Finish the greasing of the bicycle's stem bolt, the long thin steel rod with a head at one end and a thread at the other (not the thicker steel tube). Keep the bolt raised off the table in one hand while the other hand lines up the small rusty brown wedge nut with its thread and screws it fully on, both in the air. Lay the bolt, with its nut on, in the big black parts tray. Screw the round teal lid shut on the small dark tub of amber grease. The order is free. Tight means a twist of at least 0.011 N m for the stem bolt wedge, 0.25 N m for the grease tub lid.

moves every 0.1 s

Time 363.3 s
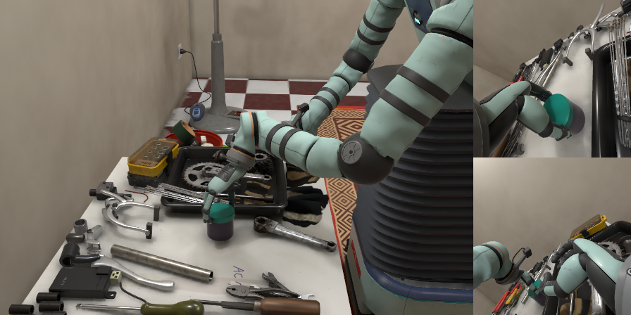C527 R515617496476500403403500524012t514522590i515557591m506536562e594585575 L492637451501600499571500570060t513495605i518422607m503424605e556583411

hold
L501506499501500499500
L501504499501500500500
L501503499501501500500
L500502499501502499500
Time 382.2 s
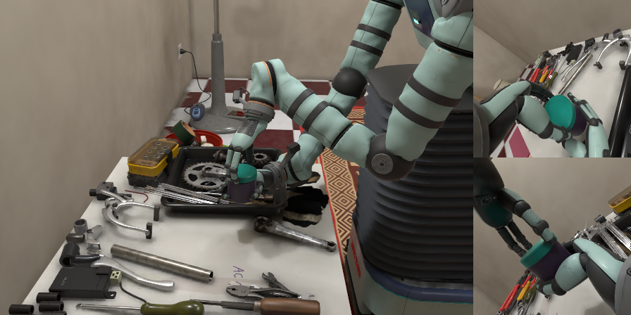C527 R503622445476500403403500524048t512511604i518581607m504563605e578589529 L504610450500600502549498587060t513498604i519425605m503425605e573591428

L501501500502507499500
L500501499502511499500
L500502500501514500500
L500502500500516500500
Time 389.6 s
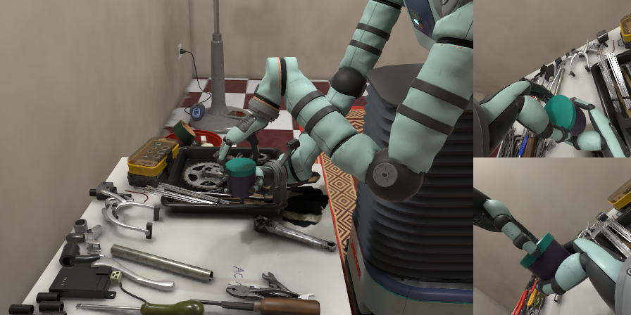C527 R503618445475489404403504524049t513511604i516583606m503562606e577589529 L503607450505600505586494551060t512498604i519425605m504426605e567588406

Rt501523497i500489502m501492497
Lt503476499m499508500
hold
hold
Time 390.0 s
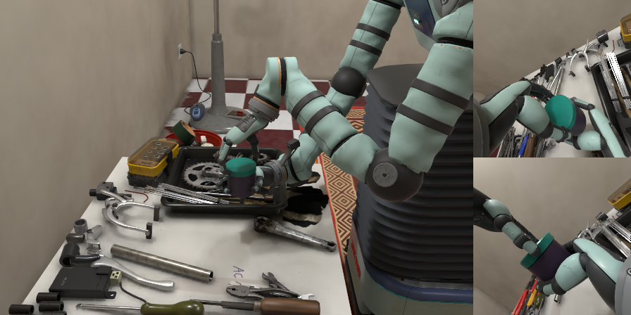C527 R503618445475489404403504524049t512511604i517583606m504562606e577589529 L503607450505600505586494551060t513498605i519425605m503426605e567588406

hold
L501500501
hold
hold
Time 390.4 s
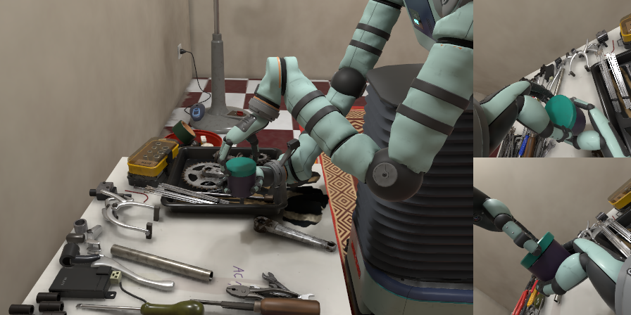C527 R503618445475489404403504524049t512511604i517583606m504562606e577589529 L503607450505600505586494551060t514498605i519425605m503426606e567588406

hold
Rt503524497i500490502 L501500500499500500500
L501501500
L501501500499500500500
hold
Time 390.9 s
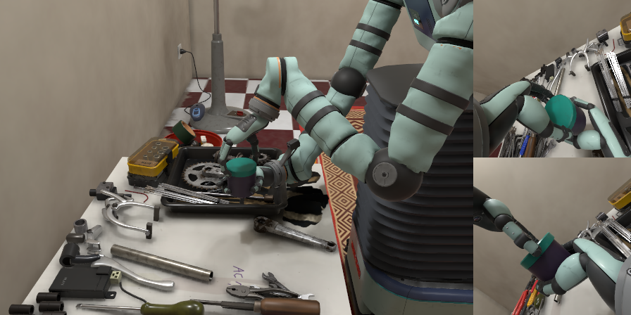C527 R503618445475489404403504524049t512511604i517583606m504562606e577589529 L503607450505600503586494551060t514498605i519425605m503426606e567588407

hold
L501499500
hold
hold
Rt504524497 L501500500
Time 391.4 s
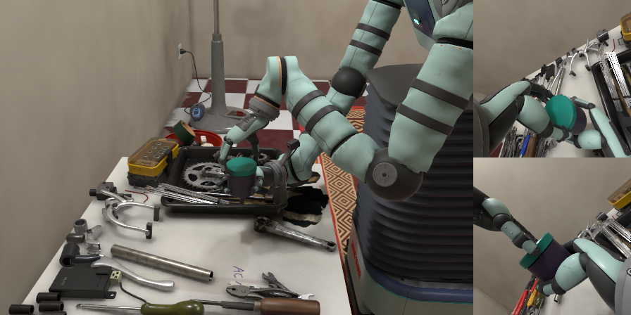C527 R503618445475489404403504524049t512511604i517583606m504562606e577589529 L503606450505600503586494551060t514498605i519425605m503426606e567588407

hold
hold
L501501500
L501501500500500501500
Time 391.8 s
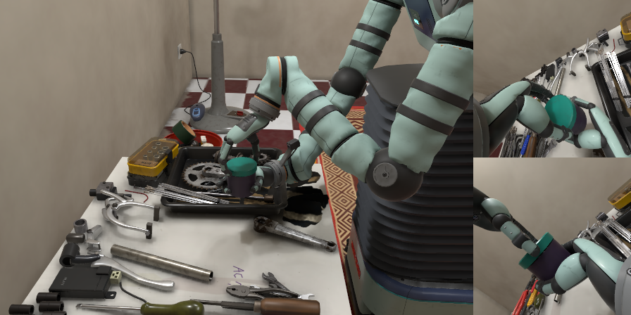C527 R503618445475489404403504524049t513511604i517583606m504562606e577589529 L504606450505600503586494551060t514498605i519425605m503426606e567588407

L501501500
hold
L500501500t500475498m501508499
L500502500
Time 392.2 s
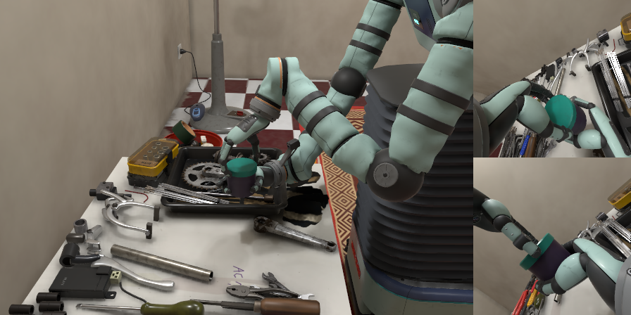C527 R503618445475489404403504524049t513511604i517583606m504562606e577589529 L504607450504600503586495551060t513498605i519425605m503426605e568588406

L501502500
hold
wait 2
L501501500501500501500
hold
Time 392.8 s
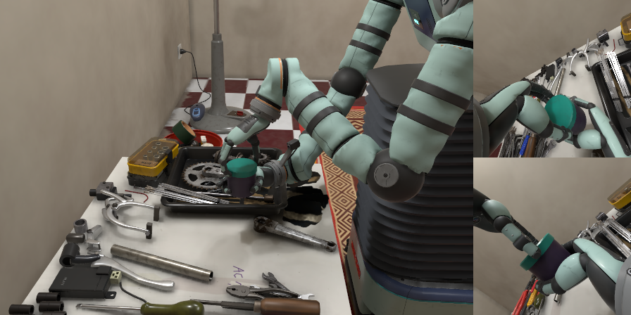C527 R503618445475489404403504524049t513511604i517583606m504562606e577589529 L504607450504600504586495551060t513498605i519425605m504426605e568588406

L500500500
hold
L500501501t502475498
hold
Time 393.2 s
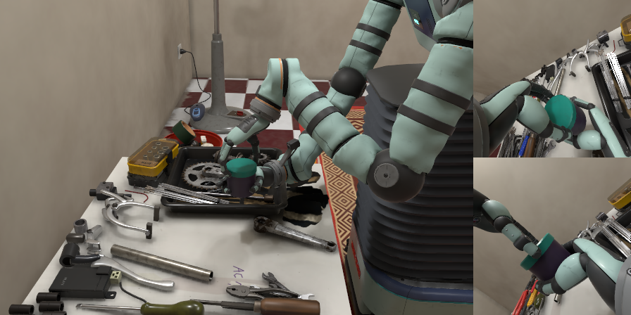C527 R503618445475489404403504524049t513511604i517583606m504562606e577589529 L503607450503600504586495551060t513498605i519426605m504426605e568588406

L501501501499500499500
R500500500500500500500
L500502500499500500500
hold
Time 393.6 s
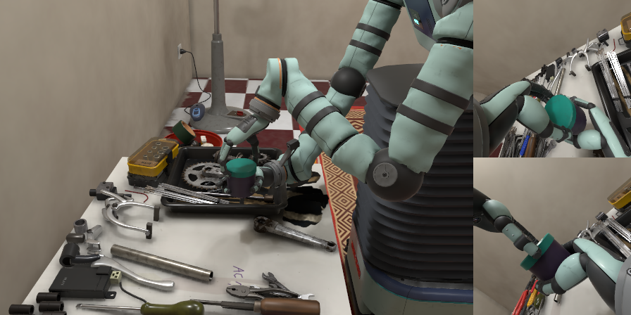C527 R503618445475489404403504524049t513511604i517583606m504562606e577589529 L503607450504600503586495551060t513498605i519426605m504426605e567588407

hold
L502500500
L502499500501500501500
R501500500 L501499499503500501500
L501499499503500501500
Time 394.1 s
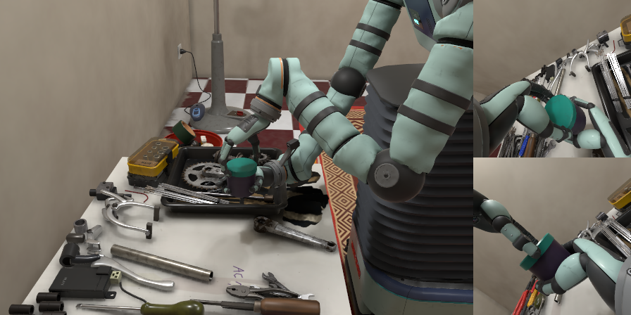C527 R503618445475489404403504524049t513511604i517583606m504562606e577589529 L504607450503600505586495551060t513498605i519425605m504426605e568588405

L501500500
L501501501500500501500
L500501501
hold
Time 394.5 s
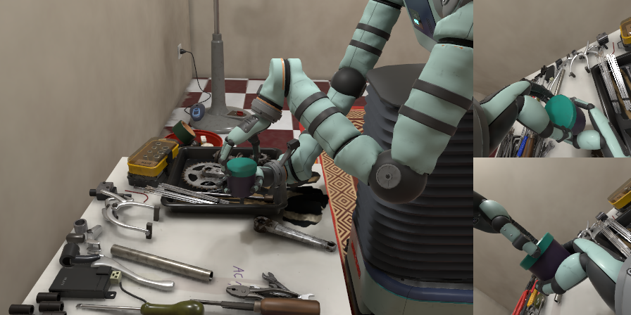C527 R503618445475489404403504524049t513511604i517583606m504562606e577589529 L504607450502600506586495551060t513498605i519425605m504426605e568588405

hold
hold
L500500501500505500500
L500500501500509500500t503475498i498516499
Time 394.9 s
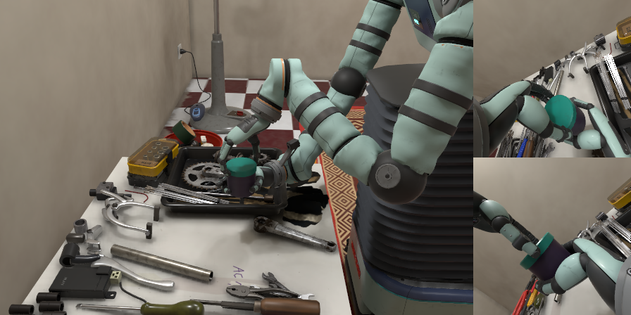C527 R503618445475489404403504524049t513511604i517584606m504562606e577589529 L503607450502600506588495547060t513498605i519425605m504426605e567587404

L501500500500507500500
hold
hold
hold
L500500501500504500500e494495491
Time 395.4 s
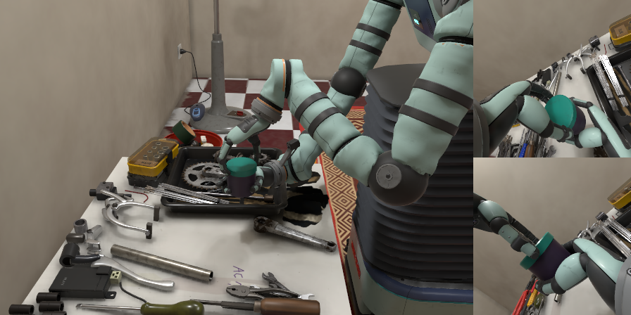C527 R503618445475489404403504524049t513511604i517584606m504562606e577589529 L503607450503600506590495543060t515498605i518425605m503426605e567586401

L500500501500508500500
L500500500500507500500t500475498
hold
hold
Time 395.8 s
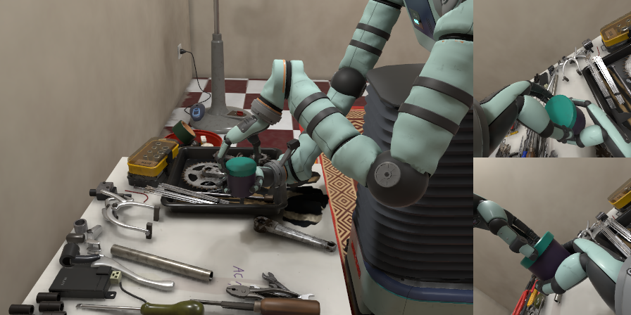C527 R503618445475489404403504524049t513511604i517584606m504562606e577589529 L503606450503600505594495535060t514498605i518425605m503426605e565584397

L500501500499500499500
L500501500498500497500
L500500500
hold
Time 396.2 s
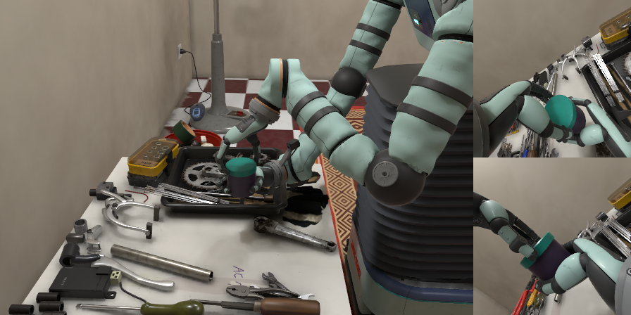C527 R503618445475489404403504524049t513511604i517584606m504562606e577589529 L503607450506600504593493535060t514498605i518425605m503426605e564584398

hold
hold
Rt501523497 L500501499499500499500
Lt499475498i500516499
hold
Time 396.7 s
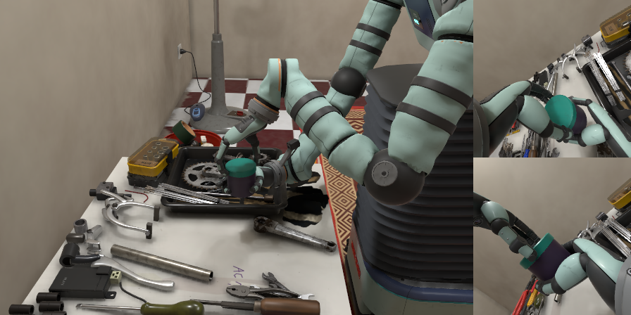C527 R503618445475489404403504524049t513511604i517584606m504562606e577589529 L503607449507600503593492535060t514498605i518425605m503426605e564584399

hold
hold
hold
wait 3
L501500501500500501500
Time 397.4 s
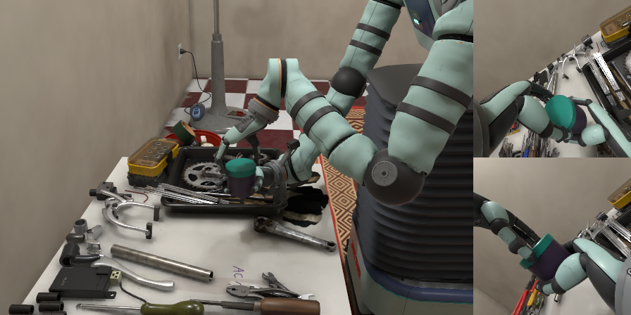C527 R503618445475489404403504524049t512511604i517584606m504562606e577589529 L503607449507600503593492535060t512498605i518425605m504426605e564584399

L502500501
Rt503523496i499489502 L502500501501500501500
hold
hold
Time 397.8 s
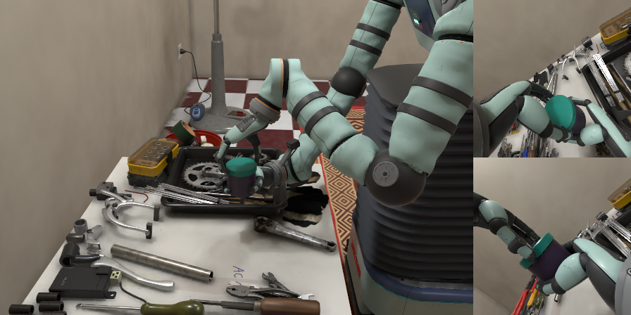C527 R503618445475489404403504524049t513511604i517584606m504562606e577589529 L503607450506600504593493535060t512498605i518425605m504426605e564584398

hold
L500501500t502476498m500508499
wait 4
L500501500
hold
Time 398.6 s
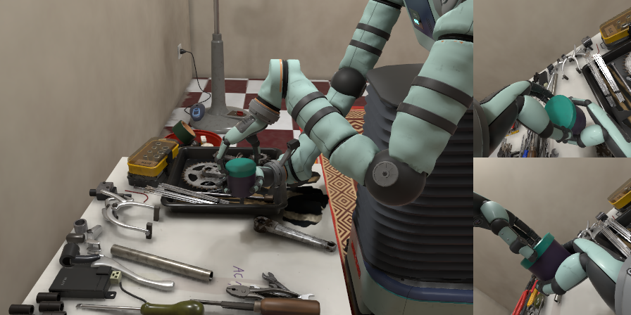C527 R503618445475489404403504524049t513511604i517584606m504562606e577589529 L503607450506600504593493535060t513498605i518425605m503426605e564584398

L501502500
hold
L501502500
hold
L501502501
